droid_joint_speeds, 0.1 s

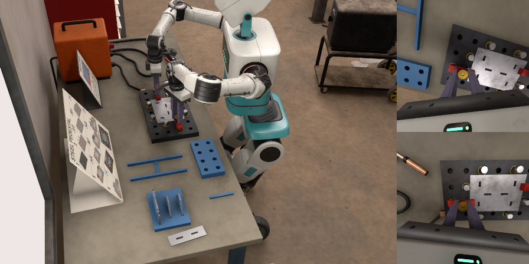R joints 98 21 -94 94 -83 88 -109, 453 -52 66, 0 0 -100, -3 100 0, 27. L joints 121 40 -119 123 106 -72 109, 364 159 66, 0 0 -100, 57 -82 0, 29. Torso joints 308. Base. Camera 401 1652 1308, -6 -75 -66, -100 7 2

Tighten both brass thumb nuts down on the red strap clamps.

[0.04, -0.02, -0.04, -0.02, 0.05, -0.01, 2.03, 0.88, -0.18, 0.10, 0.23, 0.01, -0.09, -0.16, -1.96, 0.87, -0.008, 0.000, 0.000, 0.00]
